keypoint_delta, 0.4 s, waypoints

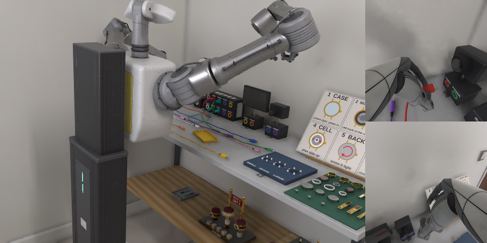R 432 259 1649, 6 81 58, 99 0 -10, 22, tips 15 24 122, 17 77 124, 7 47 80, -11 44 71. L -62 584 2312, 47 82 34, 59 0 -81, 5, tips 17 -36 122, 19 -65 123, 7 -49 67, -11 -46 60. Base. Camera 655, 2 32 95, 100 -6 0

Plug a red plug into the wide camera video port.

R500500500495500501504500500t500499500m499500499r500500500 L510536538493499511498499501t504465481i507532477m500500500r500500500 B500500500
